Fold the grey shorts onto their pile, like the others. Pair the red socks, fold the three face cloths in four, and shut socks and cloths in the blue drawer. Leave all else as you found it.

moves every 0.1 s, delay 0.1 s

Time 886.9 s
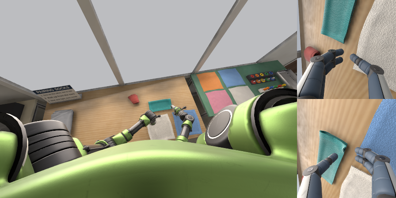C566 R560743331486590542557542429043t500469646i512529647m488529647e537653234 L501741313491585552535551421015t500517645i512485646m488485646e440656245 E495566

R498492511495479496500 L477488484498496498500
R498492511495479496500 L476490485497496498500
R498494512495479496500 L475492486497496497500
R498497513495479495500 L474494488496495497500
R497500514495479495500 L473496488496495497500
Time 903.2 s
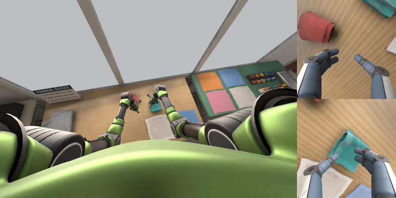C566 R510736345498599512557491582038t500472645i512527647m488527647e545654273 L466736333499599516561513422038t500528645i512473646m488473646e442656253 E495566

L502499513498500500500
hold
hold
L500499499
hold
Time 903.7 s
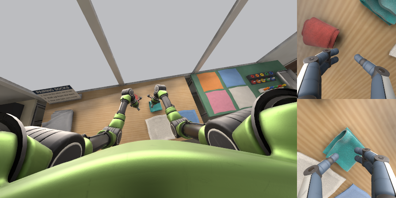C566 R512736345498599513547489587038t500472646i512527647m488527647e545654273 L466736337499599513561511422038t500528645i512473646m488473646e444655261 E495566

B498498501
B491491503
B481481507
B470470511
B463462514
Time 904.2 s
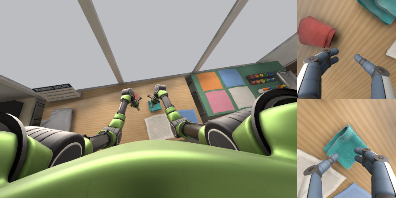C566 R514736343499599513547489587038t500472645i512527647m488527647e548654270 L468736336499599513561511422038t500528645i512473646m488473646e447655258 E495566

B457457515
B455454516
B455454516
B458457516
B464464514
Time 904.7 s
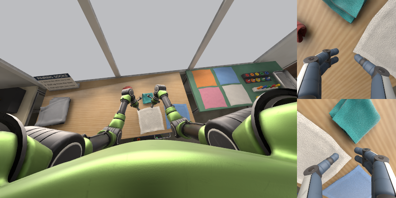C566 R511735346498599514548489587038t500472646i512527647m488527647e544654275 L466735338498599514561512422038t500528645i512473646m488473646e443655263 E495566

B471471511
B481480507
B490490503
hold
hold
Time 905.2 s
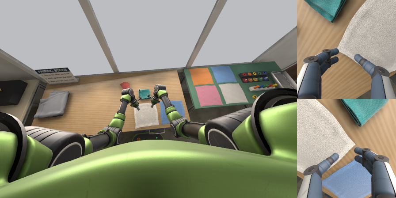C565 R511735346498599514548489587038t500472645i512527647m488527647e543654276 L465735339498599514561512422038t500528645i512473646m488473646e442655263 E495566

hold
hold
hold
hold
hold
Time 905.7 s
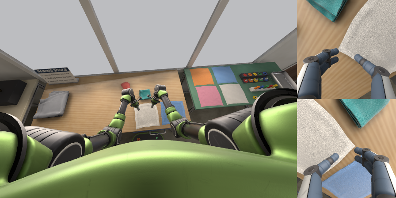C566 R512736345498599513548489587038t500472645i512527647m488527647e545654273 L466735337499599514561511422038t500528645i512473646m488473646e444655261 E495566

hold
hold
hold
hold
hold
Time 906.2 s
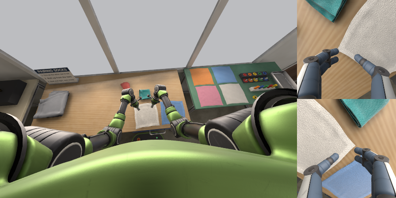C566 R512736345498599513548489587038t500472646i512527647m488527647e546654273 L466736337499599513561511422038t500528645i512473646m488473646e444655261 E495566

R499507499498500500500 L500507499498500500500
R498515500496500499500 L499515500496500500500
R497522501494500499500 L498522501494500500500
R497525501494500498500 L498525502494500500500
R497525501494500498500 L498525502494500500500
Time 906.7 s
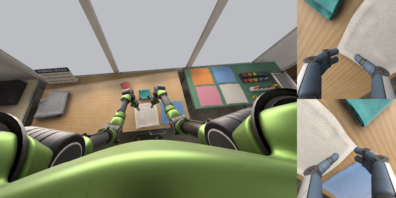C566 R511741346499600509548492588038t500472645i512527647m488527647e544653278 L466740338499600509561508421038t500528645i512473646m488473646e444654266 E495566

R497525501494500498500 L498525500494500500500
R498524500 L499524499495500500500
R498522499497500500500 L499523499
R499516498 L500516499
hold
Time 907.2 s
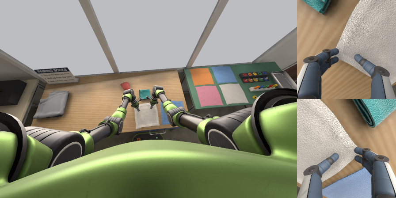C566 R510751345501600502547498588038t500472645i512527647m488527647e540648290 L465751338499600502561502421038t500528645i512473646m488473646e446650277 E495566

hold
L500500499
hold
hold
hold
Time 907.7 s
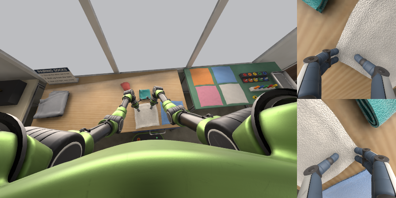C566 R510752345501600502547498588038t500472645i512527647m488527647e540648291 L465752338499600502561502421038t500528645i512473646m488473646e446650278 E495566

L500500499
R500500500 L500501499
R500501499
L500502499
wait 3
R500501500
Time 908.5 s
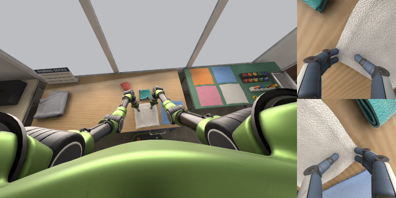C566 R510753346501600502547498588038t500472645i512527647m488527647e540648292 L465753338499600502561502421038t500528645i512473646m488473646e446650279 E495566

Rm500499499 Li500500501
Ri500499499
Lt500500501
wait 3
R500500498t500504500i500497500m500497500 Lt500495500i500505500m500504500
R499501496t500505500i500496501m500496501 L502502497t500494500i500506500
R498501494t500505500 L503501495m500505500
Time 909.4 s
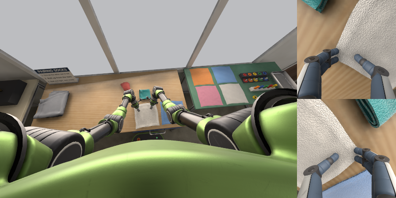C566 R510753346501600502547498588035t500473645i512525646m488525646e539648292 L465753338499600502561502421034t500526646i512475647m488475646e446650279 E495566

R497501493t500505500i500496500m500496500 L504501493t500494500i500506500m500505500
R497501493t500505500i500495500m500495500 L504501493t500494500i500506500
R497501493t500505500i500495500m500495500 L504502493t500495500i500506500m500505500
R498501493t500504500i500495500m500495500 L503502494t500495500i500506500m500505500
R498501493t500504500i500495500m500495500 L503501494t500495500i500506500
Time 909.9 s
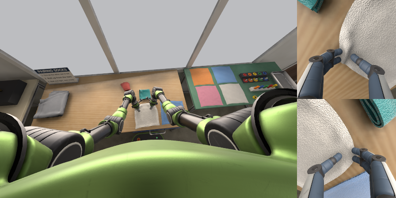C566 R509753344501600502547498588023t500481645i512520647m488520647e539649290 L467753337499600502561502421019t500518645i512482647m488480646e446651277 E495566

R498502494t500504500i500495500m500495500 L503501495t500496500i500506500m500505500
R498502494t500504500i500495500m500495500 L503502495t500495500i500506500m500504500
R498501494t500504501i500495500m500495500 L502502495t500496500i500506499m500505500
Rt500504501i500495500m500495500 L502501495t500496500i500506499m500505500
R499501495t500504500i500495500m500495500 Lt500496500i500505500m500505500
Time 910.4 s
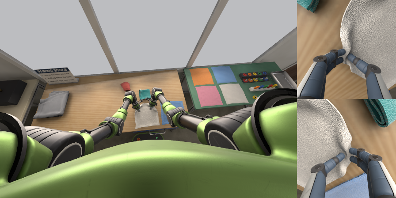C566 R508753343501600502547498588010t500487645i512514647m488514646e540649288 L468753335499600502561503421005t500511645i512490647m488487646e446651275 E495566

Rt500505500i500495500m500495500 L501502496t500495500i500505500m500505500
R500502497t500505500i500495500m500495500 Lt500495500i500502500m500506500
Rt500505500i500495500m500495500 Lt500499499m500507499
Rt500506500i500494500m500495500 Lt500494498i500507498m500505498
Rt500502499i500498499m500495500 Lt500488494i500512495m500510495
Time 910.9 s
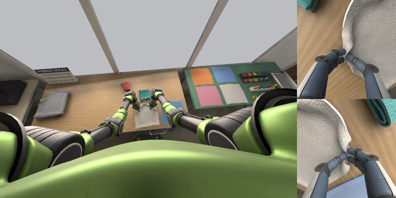C566 R508753342501600502547498588000t500493646i512509647m488508647e540650288 L468752335499600502561503421003t500509647i512490648m488489648e446652275 E495566

Rm500494500 Lt500482491i500516493m500514493
Rt500504498i500496498m500499499 Lt500481491i500516493
Rt500510496i500491497m500495497 Li500516493m500514494
Rt500516493i500487495m500491495
Rt500519490i500484493m500488494
hold
Rt500517491
R501500498 L500501497
R501496497 L500497497499501500500
